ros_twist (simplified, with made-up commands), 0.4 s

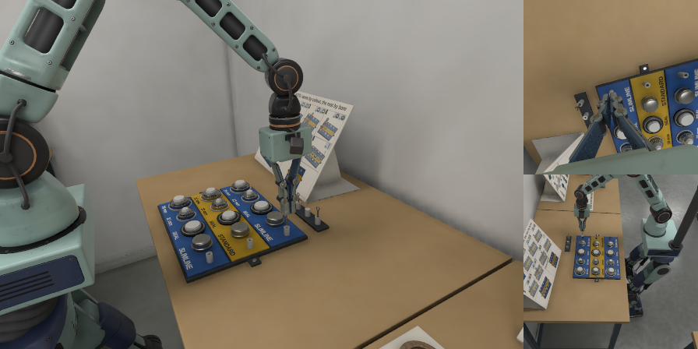R 498 -59 84, 0 -1 -100, -100 1 0, 2. Base. Camera 188 -591 435, 39 83 -40, 89 -45 -6

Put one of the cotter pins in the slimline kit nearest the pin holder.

twist: {linear: {x: 0.001, y: 0.007, z: -0.021}, angular: {x: 0.00, y: 0.00, z: 0.00}}
gripper: {position: 0.000}
cmd_vel: {linear: {x: 0.000, y: 0.000}, angular: {z: 0.000}}
